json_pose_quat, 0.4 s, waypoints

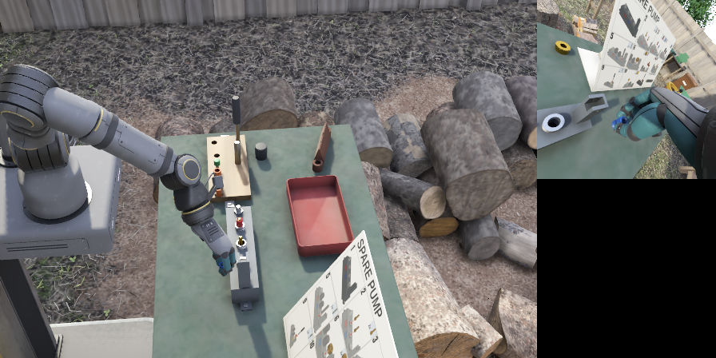R 415 -201 142, 0 1 -100, 54 -84 -1, 6, tips 13 29 104, 20 48 105, 5 47 105. Base. Camera 453 -1074 1194, 5 73 -68, 100 -8 -1
{"arm": {"position": [0.415, -0.201, 0.142], "rotation": [0.004, -0.960, -0.280, -0.001], "gripper": 0.006, "thumb": [0.013, 0.029, 0.104], "index": [0.020, 0.048, 0.105], "middle": [0.005, 0.047, 0.105]}, "base": [0.000, 0.000, 0.000]}

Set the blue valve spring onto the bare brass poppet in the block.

{"arm": {"position": [0.445, -0.106, 0.167], "rotation": [0.004, -0.902, -0.432, -0.001], "gripper": 0.000, "thumb": [0.013, 0.036, 0.102], "index": [0.019, 0.045, 0.105], "middle": [0.005, 0.043, 0.103]}}
